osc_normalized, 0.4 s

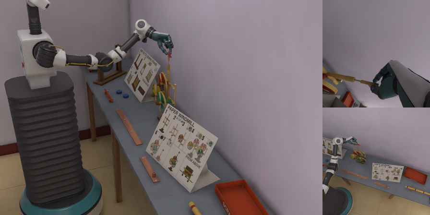R 670 -322 1232, -5 -81 -59, 99 -12 8, 0, tips 15 35 125, 16 56 126, 6 44 71, -10 41 63, -21 40 57. Base. Camera -218 -2076 1917, 38 80 -47, 90 -43 1

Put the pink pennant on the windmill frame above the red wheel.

[-0.007, 0.005, -0.012, 0.000, 0.000, 0.000, 1.00, 0.000, 0.000, 0.000, 0.000, 0.000, 0.000, 0.000, 0.000, 0.000, 0.000, 0.000, 0.000, 0.000, 0.000, 0.000, 0.000, 0.000, 0.000]
